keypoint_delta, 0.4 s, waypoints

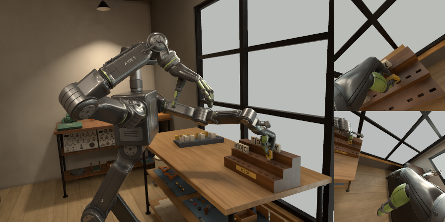R 77 101 796, 0 100 0, 99 0 -12, 96, tips 15 -12 123, 21 106 124, 4 106 125, -13 107 122, -28 104 102. L 488 406 1168, 6 100 3, -92 7 -39, 1, tips 16 -35 124, 16 -56 125, 7 -45 63, -10 -43 56, -22 -41 51. Base. Camera 566, -1 15 99, 100 6 0

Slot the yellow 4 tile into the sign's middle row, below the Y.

R500500500 L499501502504499500496500497t502486495i503513495m500501501r500500500l501501501 B500500500
